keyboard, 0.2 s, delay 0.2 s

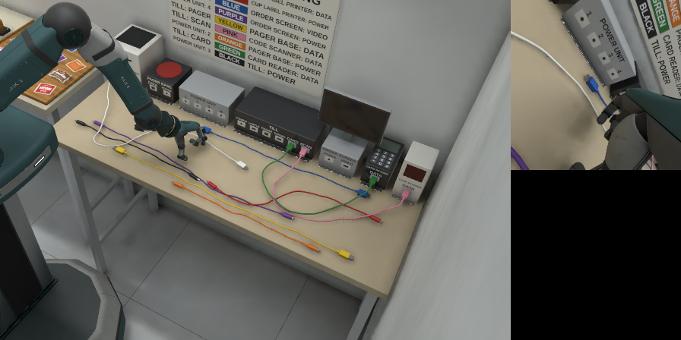R -109 1171 1133, 30 94 -17, 60 -5 80, 44, tips 19 5 116, 15 85 117, 7 43 74. Base. Camera 2039, 5 74 67, 100 -6 0

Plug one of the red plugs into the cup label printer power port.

> a10 r16 s6 x4
